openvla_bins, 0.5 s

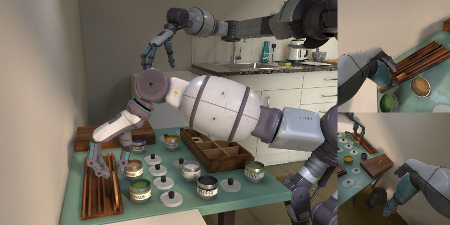R -40 -221 1293, 0 96 27, -83 16 -54, 119, tips 21 -14 152, 30 130 154, 6 130 155. L -151 151 740, 0 96 27, 97 -7 24, 17, tips 21 -39 153, 34 -77 155, 9 -77 155. Base. Camera 1196, -1 -96 -28

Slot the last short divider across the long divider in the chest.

128 128 128 128 128 128 255 128 128 128 128 128 128 128 128 128 127 148 134 128 128 128 14 128 123 129 128 132 128 128 132 128 128 128 128
